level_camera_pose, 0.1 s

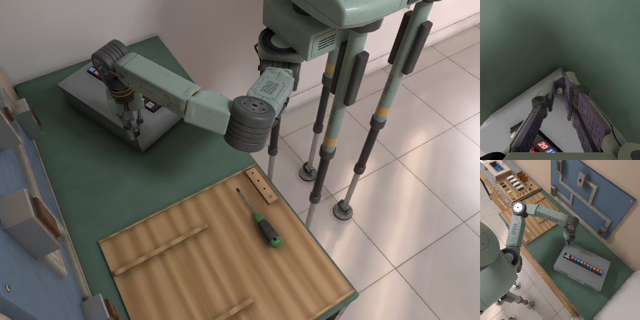R -303 828 731, 0 100 0, -96 0 -29, 15. Base. Camera 923, -1 80 60, 100 1 0
R424707433500600500404500471015 B500500500

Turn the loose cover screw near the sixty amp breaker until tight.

R424707433500600500412500453000
